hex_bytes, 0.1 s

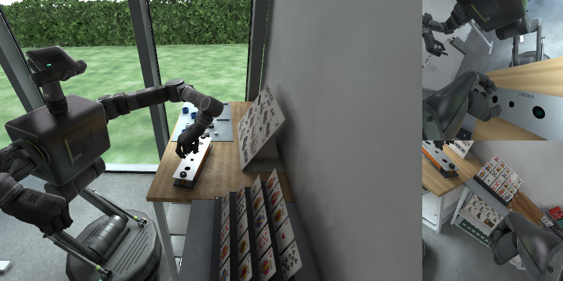R -400 488 350, 0 100 1, 100 0 0, 0, tips 21 44 80, 17 48 125, 6 43 74, -10 40 66, -22 39 59. L -108 545 734, 0 100 0, 90 0 44, 35, tips 15 -22 124, 24 -71 125, 6 -71 125, -10 -40 66, -22 -40 59. Base. Camera 654, -1 55 83, 100 3 0

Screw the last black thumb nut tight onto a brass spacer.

800800800800800800FFF8008008008008008008008008008008008008008008008538518077F9805703A4C800800800800800800800800800800800800800800800800800800
